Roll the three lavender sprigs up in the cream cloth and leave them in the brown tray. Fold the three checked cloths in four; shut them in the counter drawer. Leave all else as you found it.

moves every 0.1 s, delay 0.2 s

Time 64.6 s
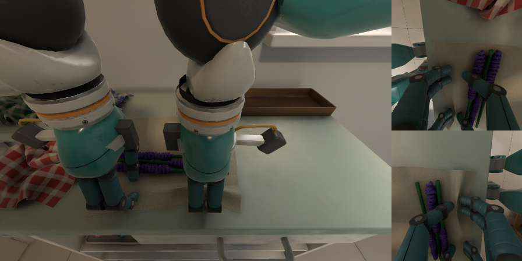C542 R503559280500600501499501400010t500486645i512514645m488514645e577486285 L473557283500600501501499600018t500518645i512484647m488484647e403472281 E500542

R500502501t500520490i500484494m500484494
Rt500512494i500490496m500489496
Rt500508497i500493498m500492498
Rt500509496i500492497m500491497 Lt500503500i500497500m500497500
L500501499
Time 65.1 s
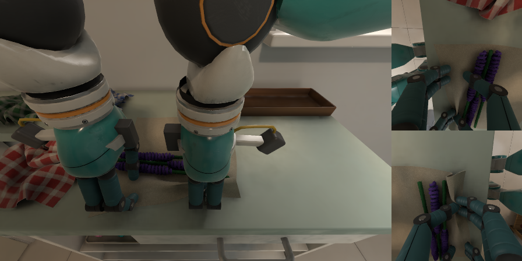C542 R503559281500600502499502400000t500496641i512507644m488507644e577487285 L473557283500600501501499600022t500520645i512481647m488481647e403472281 E500542

R500501501t500509496m500492497 Lt500502500
Rt500508497i500493498 L500500499
Rt500506498i500494498m500494498
R500501500t500511495i500490496m500490496 Lt500503500i500498500m500498500
Rt500517490i500485493m500485493
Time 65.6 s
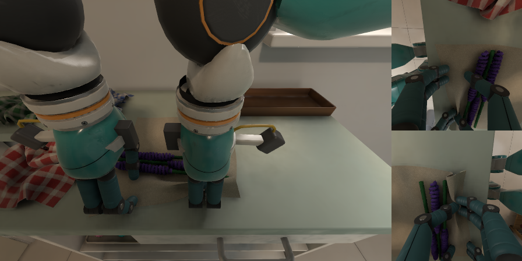C542 R503559281500600502499502400000t500496642i512507644m488507644e577487285 L473557283500600501501499600027t500523645i512478647m488478647e403472281 E500542

Rm500484493 Lt500502500
Rt500517490i500484493
hold
Rt500518489m500484492
Ri500484492
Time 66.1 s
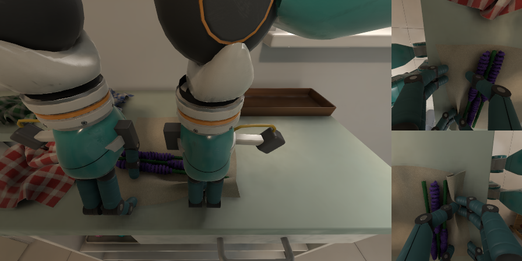C542 R503559281500600502499502400000t500497642i512506645m488507645e577486285 L473557283500600501501499600031t500525645i512476647m488476647e403472281 E500542

hold
hold
hold
hold
hold
L501500500
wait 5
L501502501
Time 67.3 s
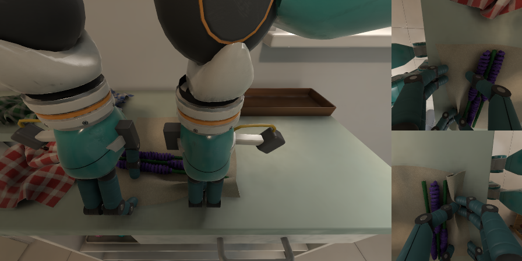C542 R503559281500600502499502400000t500496642i512506645m488507645e577486285 L473557283500600501501499600031t500525645i512476647m488476647e403472282 E500542

L501504502
L501505502
L501504502
hold
Lt500497500i500502500m500502500
